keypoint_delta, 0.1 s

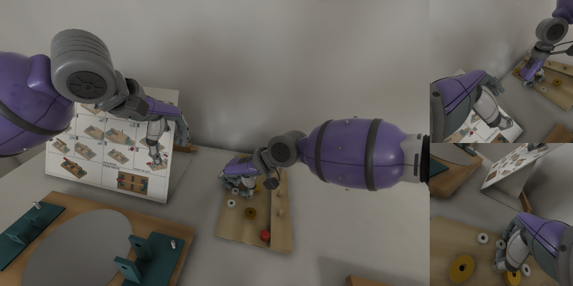R 60 445 368, 0 100 0, -84 0 55, 14, tips 17 26 107, 17 67 107, 6 43 74, -10 40 66. L -98 264 338, 2 100 -1, -50 0 -87, 60, tips 15 -9 124, 24 -84 125, 6 -84 125, -10 -40 66. Base. Camera 447, 0 59 81, 100 0 0

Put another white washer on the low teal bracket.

R500500500496500503504500498t501503500i501496500m500501500r500500500 L500500500498500496502500504t500501500i500500500r500500499 B500500500
